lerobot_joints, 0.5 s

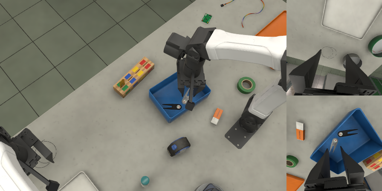R joints 15 -2 120 63 90 60, 274 -205 64, 0 -1 -100, 71 71 -1, 36. L joints -1 24 72 83 88 2, 398 296 134, 2 -4 -100, -6 100 -4, 75. Camera 123 165 922, 28 -28 -92, -71 -71 0
{"right_j1.pos": 14.7, "right_j2.pos": -2.3, "right_j3.pos": 119.8, "right_j4.pos": 62.7, "right_j5.pos": 90.2, "right_j6.pos": 59.8, "right_grip.pos": 48, "left_j1.pos": -0.9, "left_j2.pos": 24.0, "left_j3.pos": 72.4, "left_j4.pos": 82.6, "left_j5.pos": 87.6, "left_j6.pos": 2.3, "left_grip.pos": 100}

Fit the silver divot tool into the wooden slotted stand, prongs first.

{"right_j1.pos": 14.5, "right_j2.pos": 2.2, "right_j3.pos": 126.5, "right_j4.pos": 51.9, "right_j5.pos": 90.2, "right_j6.pos": 59.6, "right_grip.pos": 48, "left_j1.pos": -0.9, "left_j2.pos": 24.0, "left_j3.pos": 72.4, "left_j4.pos": 82.6, "left_j5.pos": 87.6, "left_j6.pos": 2.3, "left_grip.pos": 100}
